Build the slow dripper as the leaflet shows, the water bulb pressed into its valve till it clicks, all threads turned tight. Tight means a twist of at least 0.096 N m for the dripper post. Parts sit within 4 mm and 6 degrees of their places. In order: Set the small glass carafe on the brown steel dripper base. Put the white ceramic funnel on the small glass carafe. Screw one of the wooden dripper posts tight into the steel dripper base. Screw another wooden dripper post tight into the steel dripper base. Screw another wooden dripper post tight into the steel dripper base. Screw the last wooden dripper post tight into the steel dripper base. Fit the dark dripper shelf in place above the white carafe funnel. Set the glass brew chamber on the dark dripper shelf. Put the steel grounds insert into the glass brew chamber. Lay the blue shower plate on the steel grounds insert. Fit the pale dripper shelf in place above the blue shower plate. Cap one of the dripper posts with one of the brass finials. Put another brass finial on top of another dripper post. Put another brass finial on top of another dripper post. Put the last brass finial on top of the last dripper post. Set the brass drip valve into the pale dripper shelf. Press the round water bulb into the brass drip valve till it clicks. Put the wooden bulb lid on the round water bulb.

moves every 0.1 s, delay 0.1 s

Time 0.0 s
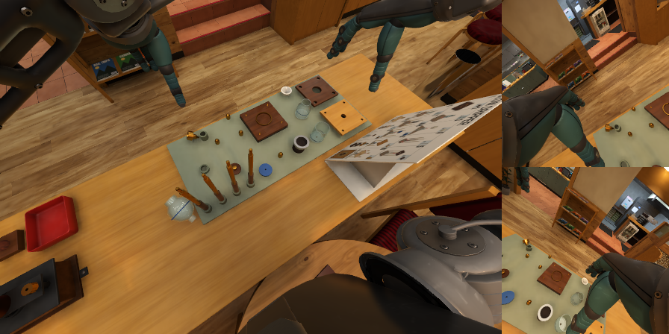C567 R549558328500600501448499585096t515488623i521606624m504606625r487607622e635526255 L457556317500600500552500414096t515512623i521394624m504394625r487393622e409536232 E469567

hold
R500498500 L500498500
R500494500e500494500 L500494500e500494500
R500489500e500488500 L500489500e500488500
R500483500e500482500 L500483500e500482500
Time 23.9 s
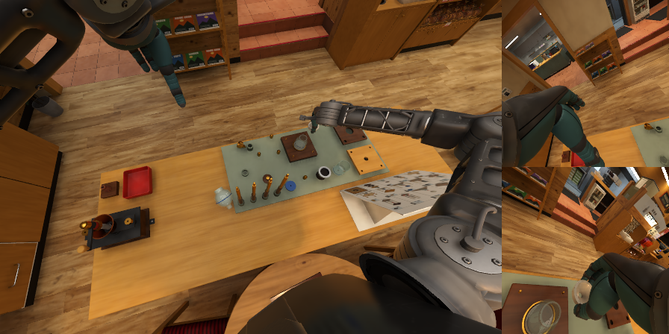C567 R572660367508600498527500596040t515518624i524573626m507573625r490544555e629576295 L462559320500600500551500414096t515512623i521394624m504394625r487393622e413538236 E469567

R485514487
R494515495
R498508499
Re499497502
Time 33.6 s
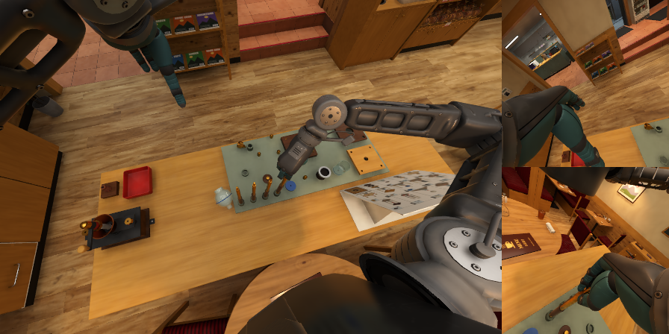C567 R532627299500600500428500430005t515535625i524555626m506556626r490540559e631571293 L462559320500600500551500414096t515512623i521394624m504394625r487393622e413538236 E469567

R517471533500506500500t501512496i499494498r500501498
R522479541500508500500r500501499
R524483545500509500500r500501499
R525486547500509500500r500501499
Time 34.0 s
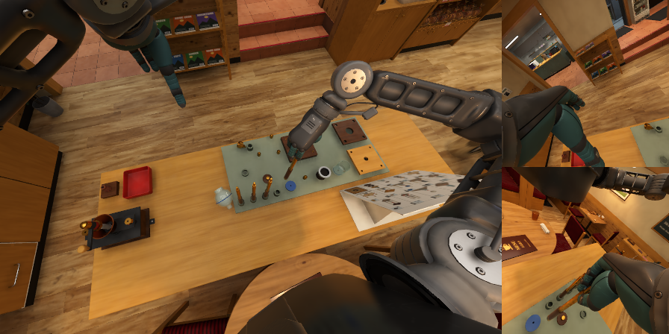C567 R539613311499600501423500437004t515536624i524554626m507556626r490542557e634568289 L462559320500600500551500414096t515512623i521394624m504394625r487393622e413538236 E469567

R525486548500509500500
R525486547500509500500
R524486547500509500500
R524486547500509500500
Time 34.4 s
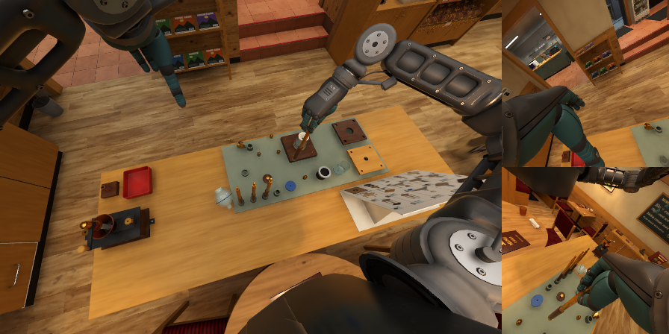C567 R550607331499600500415499448004t515536624i524554626m507556626r490543556e634567289 L462559320500600500551500414096t515512623i521394624m504394625r487393622e412538236 E469567

R524485547500509500500
R525486547501508500500
R525488548501509500500
R524495548500509500500e485500516 Le500500499
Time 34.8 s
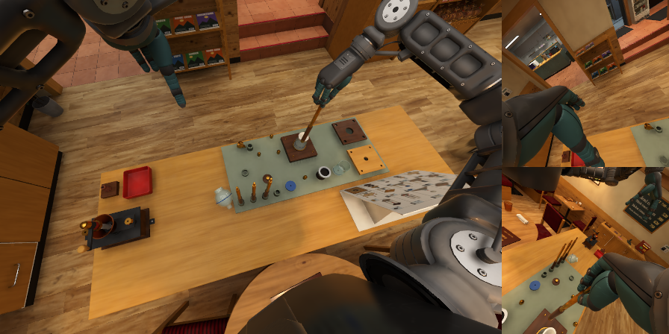C567 R560601351498600500409498459004t515536624i524554626m507556626r490543556e631568293 L462559320500600500551500414096t515512623i521394624m504394625r487393622e412538236 E469567

R524504547500509500500
R521517541501508500500
R518531533501506499500
R512543522501504499500
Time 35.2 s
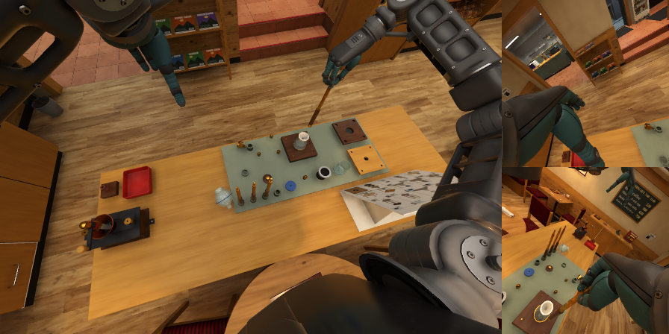C567 R570605372497600500405497470004t515536624i524554626m507556626r490543556e625572302 L462562320500600500552500414096t515512623i521394624m504394625r487393622e414541235 E469567

R507549514500503500500
R503544506
R501532502
R500516500
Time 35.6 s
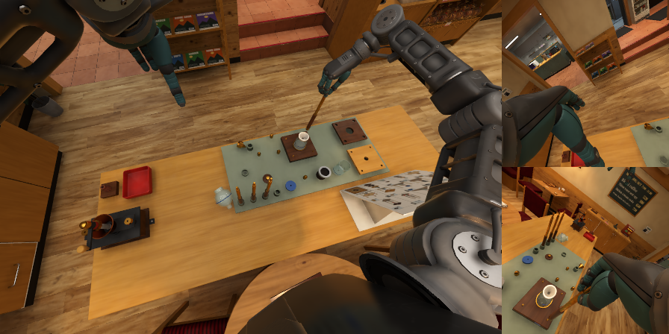C567 R574624379497600500403497474004t515536624i524554626m507556626r490543556e622576305 L462562320500600500552500414096t515512623i521394624m504394625r487393622e414541236 E469567

R500505500
R500500500
hold
hold
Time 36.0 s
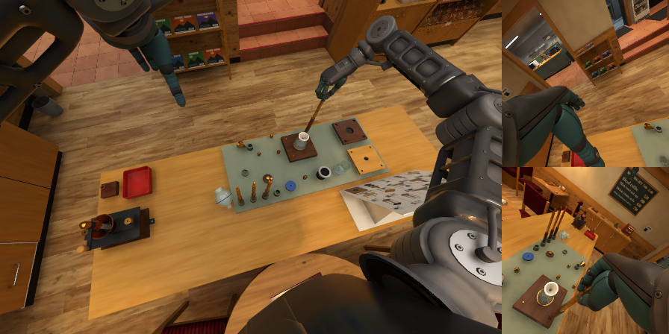C567 R574625378497600500403498475004t515536624i524554626m507556626r490543556e621574303 L462558320500600500551500414096t515512623i521394624m504394625r487393622e413538236 E469567

hold
hold
R500500500
R499501499
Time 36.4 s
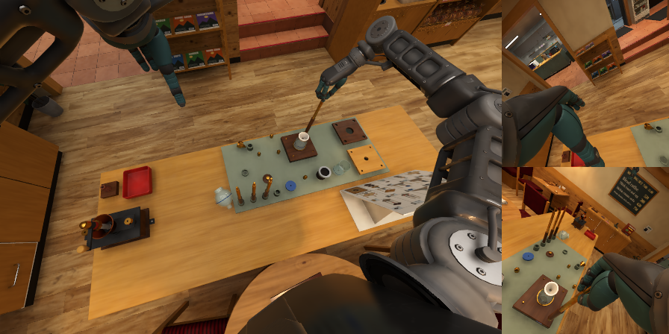C567 R574625378497600500403498475004t515536624i524554626m507556626r490543556e622574302 L462558320500600500551500414096t515512623i521394624m504394625r487393622e413538236 E469567

R499502499
R500502499
R500501500
R500501500
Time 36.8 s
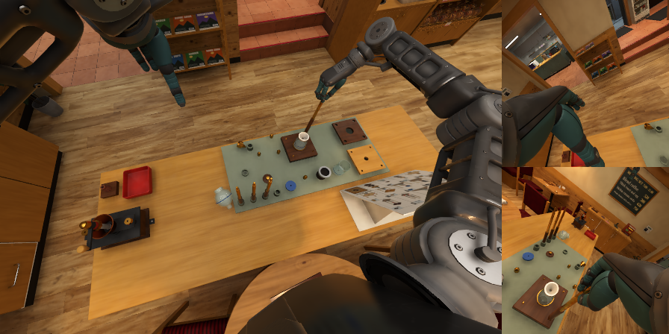C567 R574626377497600500403498475004t515536624i524554626m507556626r490543556e622574302 L462558320500600500551500414096t515512623i521394624m504394625r487393622e413538236 E469567

R499501500
hold
hold
R500500500
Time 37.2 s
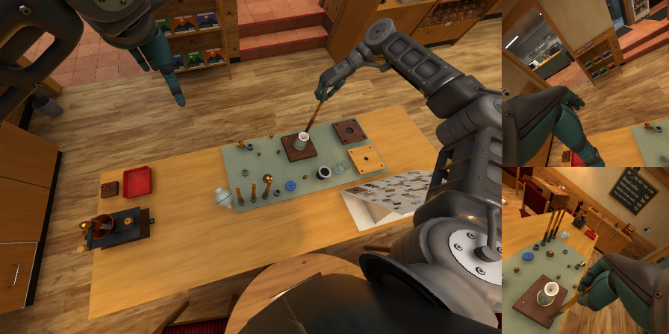C567 R574626377497600500403498475004t515536624i524554626m507556626r490543556e622574302 L462558320500600500551500414096t515512623i521394624m504394625r487393622e413538236 E469567

hold
hold
hold
hold
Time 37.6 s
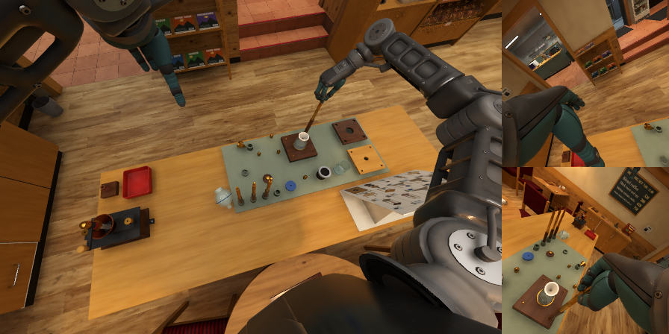C567 R574626377497600500403498475004t515536624i524554626m507556626r490543556e622574302 L462558320500600500551500414096t515512623i521394624m504394625r487393622e413538236 E469567

hold
hold
hold
R500500500
R500502499
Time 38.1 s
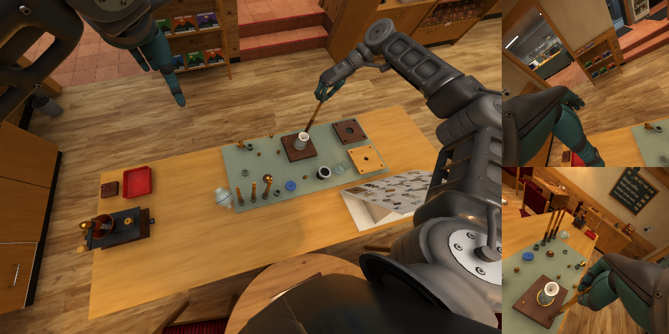C567 R574626377497600500403498475004t515536624i524554626m507556626r490543556e622574302 L462558320500600500551500414096t515512623i521394624m504394625r487393622e413538236 E469567

R501503499
R501504499
R500504500
R500504500
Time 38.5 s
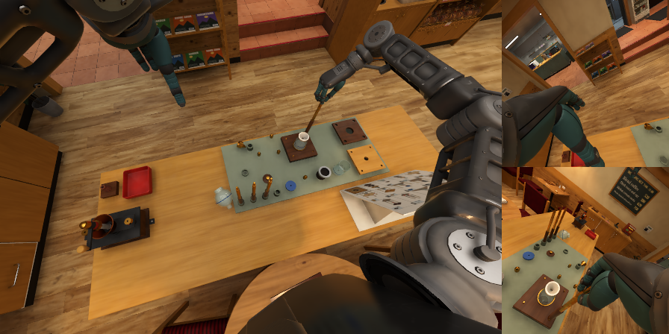C567 R574628377497600500403498475004t515536624i524554626m507556626r490543556e622574302 L462558320500600500551500414096t515512623i521394624m504394625r487393622e413538236 E469567

R500503500
hold
hold
hold
R500501502t501515495i498493497m499492496
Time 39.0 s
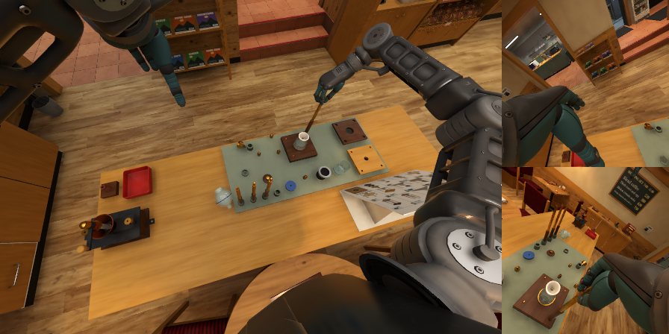C567 R574629377497600500403498475004t515536624i524554626m507556626r490543556e622574302 L462558320500600500551500414096t515512623i521394624m504394625r487393622e413538236 E469567

R500502503
R500504502t502516495m499491496
R500504500500503499500
R500503500500521499500
